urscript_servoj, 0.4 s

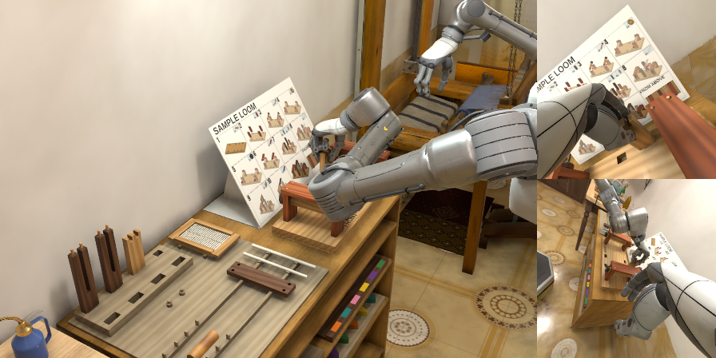R joints 50 54 -24 96 98 -89 -40, 648 -270 1003, 0 0 -100, 12 99 0, 43, tips 14 21 134, 25 80 136, 7 80 135, -11 43 71. L joints 51 23 -57 93 13 -96 87, 717 80 866, 10 3 -99, -91 -40 -10, 11, tips 16 -38 134, 26 -65 136, 6 -65 135, -12 -47 60. Torso joints 708. Base. Camera -424 1069 1678, 71 -49 -51, -58 -82 -2
servoj([0.8707, 0.9436, -0.4269, 1.6823, 1.7018, -1.5458, -0.6897]) # right
rq_move(149) # right
set_thumb([0.014, 0.021, 0.134]) # right
set_index([0.025, 0.080, 0.136]) # right
set_middle([0.007, 0.080, 0.135]) # right
set_ring([-0.011, 0.043, 0.071]) # right
servoj([0.8960, 0.4098, -1.0008, 1.6161, 0.2213, -1.6720, 1.5193]) # left
rq_move(228) # left
set_thumb([0.016, -0.038, 0.134]) # left
set_index([0.026, -0.065, 0.136]) # left
set_middle([0.006, -0.065, 0.135]) # left
set_ring([-0.012, -0.047, 0.060]) # left
set_torso([0.708])
set_base([0.000, 0.000, 0.0000])

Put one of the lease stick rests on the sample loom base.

servoj([0.8716, 0.9427, -0.4275, 1.6802, 1.7016, -1.5461, -0.6906]) # right
servoj([0.8904, 0.4086, -1.0042, 1.6117, 0.2156, -1.6642, 1.5216]) # left
rq_move(255) # left
set_thumb([0.016, -0.038, 0.135]) # left
set_index([0.026, -0.065, 0.137]) # left
